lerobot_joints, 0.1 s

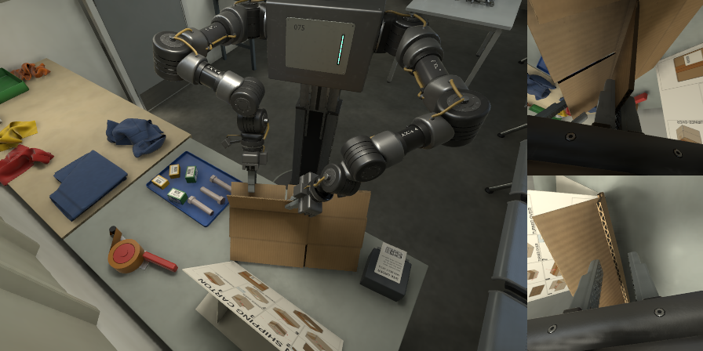R joints 98 16 -109 110 -66 -28 77, 563 -87 249, 48 11 -87, -84 -23 -50, 32. L joints 89 23 -100 83 -47 18 80, 591 45 243, -1 -58 -81, 96 22 -17, 3. Torso joints 852. Base. Camera 1032 146 941, -58 -24 -78, -33 94 -4
{"right_j1.pos": 97.9, "right_j2.pos": 16.4, "right_j3.pos": -108.7, "right_j4.pos": 110.5, "right_j5.pos": -66.5, "right_j6.pos": -27.8, "right_j7.pos": 76.8, "right_grip.pos": 29, "left_j1.pos": 88.6, "left_j2.pos": 23.3, "left_j3.pos": -100.3, "left_j4.pos": 82.7, "left_j5.pos": -47.5, "left_j6.pos": 17.7, "left_j7.pos": 80.4, "left_grip.pos": 3, "t1.pos": 851.6, "forward.pos": 0.0, "left.pos": 0.0, "turn_left.pos": 0.0}

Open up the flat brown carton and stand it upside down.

{"right_j1.pos": 96.8, "right_j2.pos": 16.4, "right_j3.pos": -109.0, "right_j4.pos": 109.2, "right_j5.pos": -65.5, "right_j6.pos": -28.6, "right_j7.pos": 75.3, "right_grip.pos": 29, "left_j1.pos": 88.3, "left_j2.pos": 23.6, "left_j3.pos": -100.0, "left_j4.pos": 82.7, "left_j5.pos": -47.1, "left_j6.pos": 18.1, "left_j7.pos": 80.4, "left_grip.pos": 0, "t1.pos": 851.6, "forward.pos": 0.0, "left.pos": 0.0, "turn_left.pos": 0.0}
